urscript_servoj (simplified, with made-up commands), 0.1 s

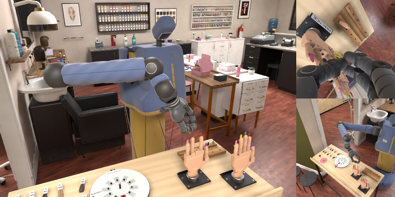R joints 113 62 -100 116 -63 33 32, 672 -226 268, -1 56 -83, -55 69 47, 0, tips 0 -7 175, 15 5 177, -15 5 177. Torso joints 659. Base. Camera 1357 -831 767, -81 45 -36, 50 87 -2
servoj([1.9794, 1.0838, -1.7523, 2.0263, -1.1064, 0.5705, 0.5545])
rq_move(255)
set_thumb([0.000, -0.007, 0.175])
set_index([0.015, 0.005, 0.177])
set_middle([-0.015, 0.005, 0.177])
set_torso([0.659])
set_base([0.000, 0.000, 0.0000])

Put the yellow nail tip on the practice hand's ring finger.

servoj([2.0098, 1.0679, -1.7685, 1.9433, -1.1303, 0.6136, 0.4974])
set_thumb([0.000, -0.002, 0.173])
set_index([0.015, -0.001, 0.175])
set_middle([-0.015, 0.002, 0.175])
set_base([0.000, 0.000, 0.0003])
